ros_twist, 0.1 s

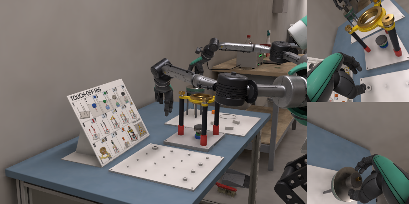R 696 -353 206, -1 0 -100, 94 -33 -1, 50, tips 15 14 124, 24 79 125, 6 79 125, -10 40 66, -21 39 60. L 591 205 172, 0 0 -100, -34 94 0, 33, tips 15 -23 124, 24 -71 125, 6 -71 125, -10 -40 66, -21 -39 59. Base. Camera -87 1592 587, 46 -86 -24, -88 -47 1

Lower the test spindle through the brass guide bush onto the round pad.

right_twist: {linear: {x: -0.002, y: 0.003, z: -0.035}, angular: {x: 0.00, y: 0.00, z: 0.00}}
right_gripper: {position: 0.050}
right_thumb: {thumb_x: 0.000, thumb_y: 0.000, thumb_z: 0.000}
right_index: {index_x: 0.000, index_y: 0.000, index_z: 0.000}
right_middle: {middle_x: 0.000, middle_y: 0.000, middle_z: 0.000}
right_ring: {ring_x: 0.000, ring_y: 0.000, ring_z: 0.000}
right_little: {little_x: 0.000, little_y: 0.000, little_z: 0.000}
left_twist: {linear: {x: 0.000, y: 0.000, z: 0.000}, angular: {x: 0.00, y: 0.00, z: 0.00}}
left_gripper: {position: 0.033}
left_thumb: {thumb_x: 0.000, thumb_y: 0.000, thumb_z: 0.000}
left_index: {index_x: 0.000, index_y: 0.000, index_z: 0.000}
left_middle: {middle_x: 0.000, middle_y: 0.000, middle_z: 0.000}
left_ring: {ring_x: 0.000, ring_y: 0.000, ring_z: 0.000}
left_little: {little_x: 0.000, little_y: 0.000, little_z: 0.000}
cmd_vel: {linear: {x: 0.000, y: 0.000}, angular: {z: 0.00}}
